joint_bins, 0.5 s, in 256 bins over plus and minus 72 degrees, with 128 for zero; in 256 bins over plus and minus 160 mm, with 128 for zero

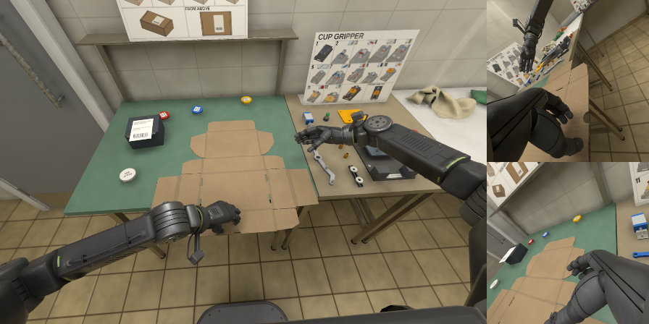R joints 59 56 -74 70 143 -50 5, 574 -233 974, -25 90 -35, 94 15 -30, 77, tips 12 -6 104, 18 84 105, 4 84 105, -11 84 102, -23 83 88. L joints 29 44 -67 128 32 -53 16, 355 21 877, 7 -12 -99, -50 86 -13, 31, tips 13 -18 105, 17 -61 105, 4 -61 105, -10 -62 102, -23 -64 92. Torso joints 772. Base. Camera 130 -7 1437, 63 -5 -77, -7 -100 0

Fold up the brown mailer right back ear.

111 127 146 134 126 141 158 250 128 127 128 128 129 128 128 129 128 128 128 128 128 129 128 124 127 126 121 124 135 126 97 128 128 128 128 128 128 128 128 128 128 128 128 128 128 128 128 128 128 128
